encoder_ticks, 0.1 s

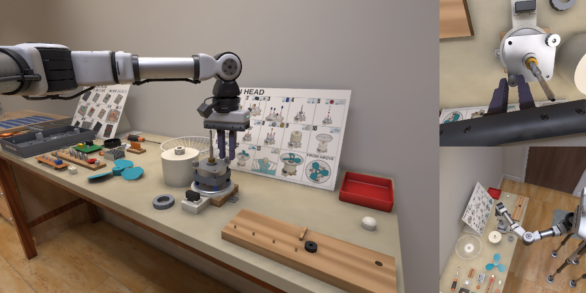R joints -41 92 91 83 88 89 129, 828 -8 916, 0 0 -100, -15 99 0, 17. Torso joints 653. Base. Camera 314 -320 1140, 79 52 -32, 54 -84 -3
1585,3092,3086,2989,3050,3057,3519,17,653,0,0,2048

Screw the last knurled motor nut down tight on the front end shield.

1587,3093,3087,2985,3052,3060,3823,12,653,0,0,2048
